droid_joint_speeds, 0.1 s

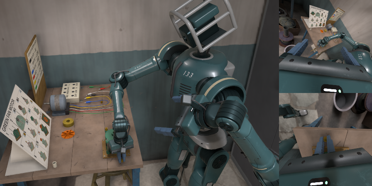R joints 67 14 -97 89 -112 77 -16, 408 -2 21, 0 0 -100, 100 8 0, 11. L joints 14 74 37 107 -47 90 -2, 346 343 505, 39 -81 -43, -72 -56 40, 110. Torso joints 497. Base. Camera 653 940 973, -29 -81 -51, -94 34 0

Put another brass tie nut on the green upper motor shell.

[0.27, 0.15, 0.11, 0.36, 0.22, 0.22, -0.23, 1.00, 0.00, 0.00, 0.00, 0.00, 0.00, 0.00, 0.00, 0.00, 0.000, 0.000, 0.000, 0.00]
